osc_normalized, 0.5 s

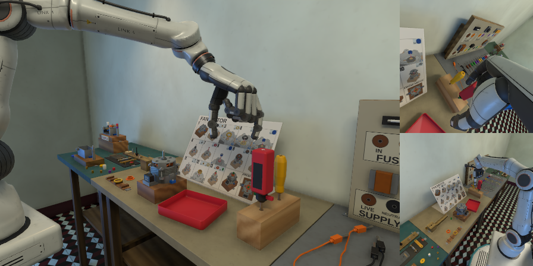R 503 -458 255, -3 -4 -100, 24 -97 3, 65, tips 21 3 177, 21 118 178, 9 62 106, -14 57 94, -30 55 84. Base. Camera -80 -742 366, 81 56 -17, 57 -82 -1

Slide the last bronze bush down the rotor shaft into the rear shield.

[0.184, 0.449, -0.126, -0.008, -0.003, 0.571, 0.47, 0.001, 0.094, -0.032, 0.016, -0.126, -0.138, 0.000, 0.000, 0.000, 0.000, 0.000, 0.000, 0.000, 0.000, 0.000, 0.000, 0.000, 0.000]
